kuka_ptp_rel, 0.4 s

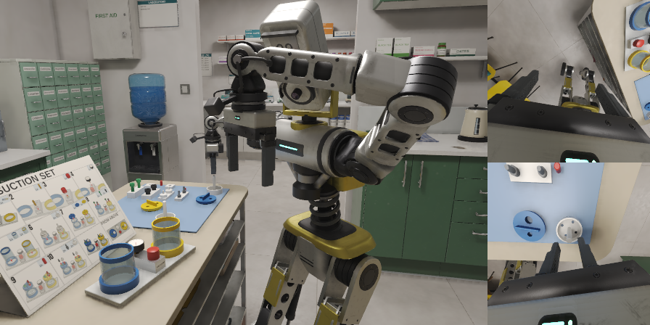R joints 92 146 -90 116 -91 92 -1, 55 -568 113, 0 0 -100, -49 -87 0, 34. L joints 140 44 -108 106 128 -98 59, 360 182 332, 0 0 -100, 0 -100 0, 110. Torso joints 425. Base. Camera 715 728 520, -51 -82 -25, -85 53 -1

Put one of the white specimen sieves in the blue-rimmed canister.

R: PTP_REL {A1 0.68, A2 0.05, A3 -4.77, A4 -0.28, A5 -2.40, A6 -3.74, A7 -0.15}
L: PTP_REL {A1 0.00, A2 0.05, A3 -0.01, A4 0.02, A5 -0.02, A6 0.00, A7 -0.02}
